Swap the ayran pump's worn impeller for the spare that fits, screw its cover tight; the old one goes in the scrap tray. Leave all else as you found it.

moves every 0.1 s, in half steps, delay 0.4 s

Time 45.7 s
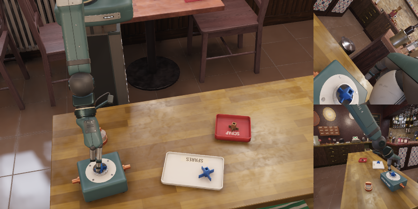C541 R442717439491599488528491404058t515498625i514598625m507544570e427601529

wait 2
Ri501500500m499500506
Ri503500500m499503523
Ri505500501m498526544
Rm498550543
Rm499559527
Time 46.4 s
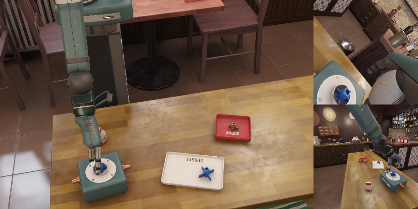C541 R442717439491599488528491404072t515487623i516606624m506544575e427601529

Ri501500500m500536509
Ri501500500m500519501
Rm500507500
R499500504t500507502i500491502m500495500
R497500523501496504500t500512502m500489500
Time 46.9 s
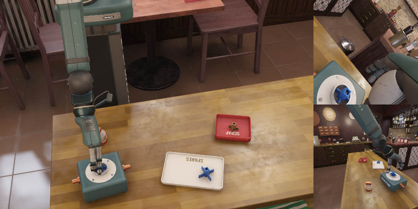C541 R442717439491599488528491404096t515487623i521606624m504601625e427601529

R496498544503490508500t500509501i500492501m500489500
R494496568504484513500i500496500m500495500
R493498586506480517500t500503500m500498500
R491498596507478518500t500503500i500497500
R490498598507476518500t500504501i500499500m500498500
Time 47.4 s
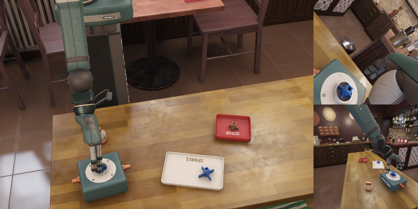C541 R442717445487599489533494406082t515498625i521596626m504594625e427598530

R490498598507476518500t500513501i500493501m500495500
R490502598507476518500t500503500i500499500m500499500
R491510593506476517500t500511500i500493501m500497500
R491524582506478514500t500494499i500502499m500502500
R494546554506486508500m500502500
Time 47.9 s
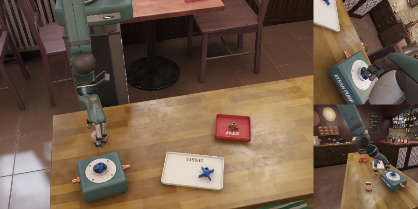C541 R439716469474596490551504414074t515503625i521593626m504591625e428586539

R497564525504494504500
R500560508
R500542503
R500520500500500500500
hold
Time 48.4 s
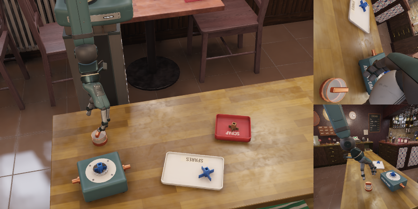C541 R437725486466593489563514423074t515502625i521592625m504592626e429587538

R500502500
hold
R501504501t500505500i500495500m500495500
R501516501
R503532500i500495500m500495500
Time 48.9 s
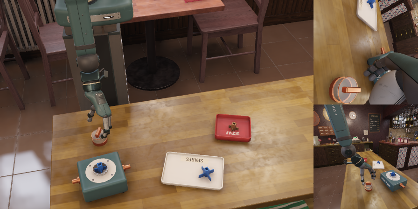C541 R437731487466593489563514423076t515501624i521592625m504592625e430592535

R503538500t500504500i500495500m500495500
R501538501t500504500i500495500m500495500
R501534501t500504500i500495500m500495500
R500526500t500504500i500495500m500495500
R500514500t500504500i500495500m500495500
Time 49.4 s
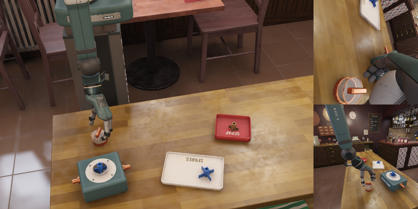C541 R437738487466593489563514423063t515507624i521586625m504585626e431596532

Rt500504500i500495500m500495500
Rt500504500i500495500m500495500
Rt500499500i500501500m500494500
Ri500501500m500494500
Rt500502500i500499500m500499500
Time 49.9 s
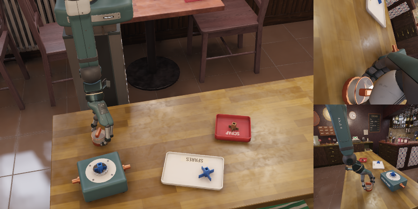C541 R437743487466593489563514423051t515512625i521579625m504578626e431602529

Rt500511499i500493499m500499499
Rt501520497i500488498m500497498
Rt501522497i500487498m500494498
Rt501520497m500493498
R500494500t501520497i500486498m500492498
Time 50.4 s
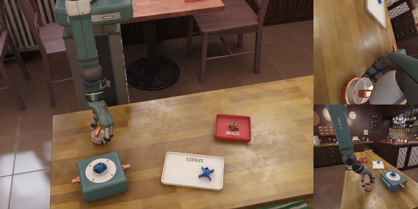C541 R437742487466593489563514423050t515512625i521578625m504575626e431602529

R500476500
R500452500
R500428500
R500412497
R501406482
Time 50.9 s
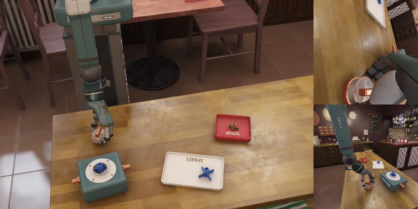C541 R437740487466593489563514424047t515514624i522577625m504575625e431600530

R504414462
R510444434
R516472408
R517490398
R517498398
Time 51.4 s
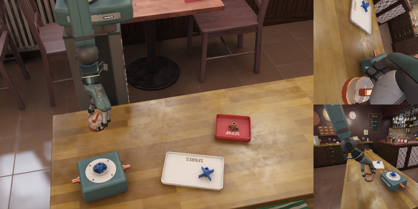C541 R438717481466593488563514423047t515514624i522577625m504575625e429582542

R517500398
R519502400
R517504404
R514510418
R509522452
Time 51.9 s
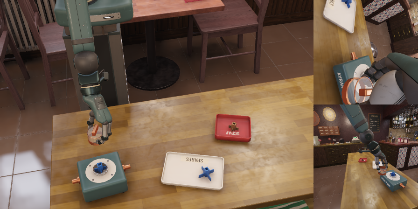C541 R442715457465593489563515423047t515514624i522577625m504575625e430591535

R506530483t502521497i499486498
R503520497
hold
hold
R499500501
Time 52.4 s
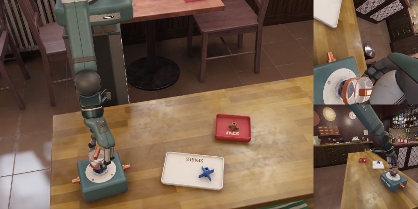C541 R445720440465593489563515423047t515514624i521577625m504575625e431604528

R500510500
R501518499
R501520499
R500518500500502500500
R499510499504512493500
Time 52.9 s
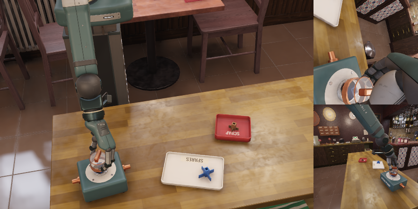C541 R445721439466593489563514423047t515514624i521577626m504575625e431605527

R499502499509522489500
R497502497511526486500
R496502499510528484500
R496502499509528486500
R496502499509528486500
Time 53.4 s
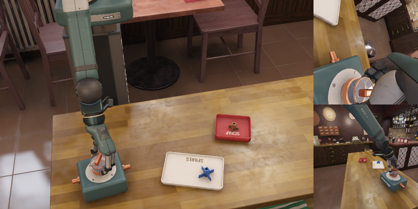C541 R446724439469595494557513419047t515513624i521576626m504574625e431608526

R496502499509528486500
R496502499507526487500
R497502500503516492500
R499504501503506497500
hold
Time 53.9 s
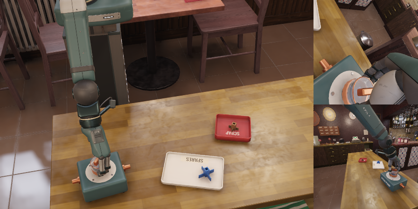C541 R445724439483598507536513408047t514513624i521576626m504574625e430609525

hold
R501502501t502516498i499490498m501496500
Rt501506500i500497500m500498500
R500500500t500499500i500501500m500501500
R500496500t500497500i500503500m500503500
R500482497500502500500t500495500i500505500m500505500
R501466493t500487499i500516499m500517500
R507470482499500499500t500487499i500513499m500515500
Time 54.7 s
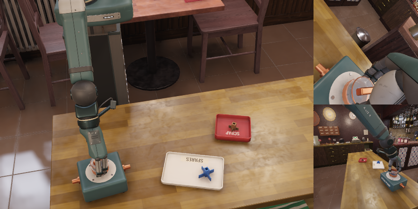C541 R445724439487599510530513406048t515512625i521577626m504574625e429610525

R517488472499496501500t500494500i500509500
R535500476499488504500t500501500i500502500m500503500
R551502483497480506500
R548500475496480507500i500499500
R530500456496482507500t502504501
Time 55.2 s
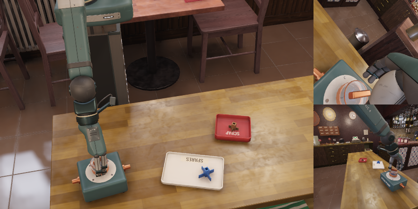C541 R446718436488599509530513405076t515499624i521591625m504590625e430609525

R497502452494488508500t503505501
R469502463493492507500
R452500489493492507500t499507501
R450500515494492508500t497504500
R469500542494490508500t496501500
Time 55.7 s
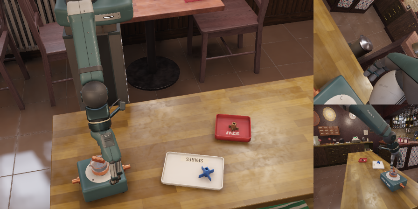C541 R454719426480598504544513411078t517498624i521592625m504592625e434619523

R491502559494486508500t496498499
R522502559496480510500t497495499
R548502545497476508500t500493499
R561502516497476508500t502492500
R559502489494478508500t504495500
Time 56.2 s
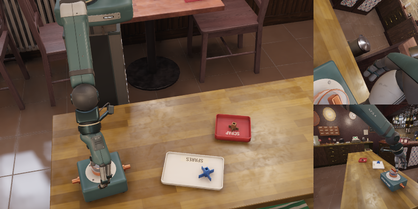C541 R446719429473596496550511414068t515509625i521592625m504592625e430610525

R538502465494482508500t505498500
R513502451494486508500t505502500
R483502455493490507500
R459504470493494507500t499505501
R448504498496496507500t496504501
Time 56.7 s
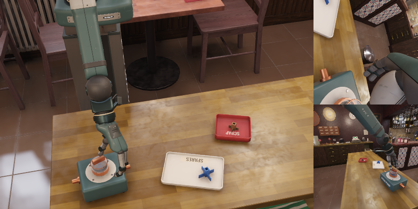C541 R458720434467593486567512426079t513498624i521591625m504592625e436611526

R452502525496496507500t495501500
R474502548t495498500
R498502558499496501500t497496499
R527502550500494500500t500495500
R548500531500492500500t502495500
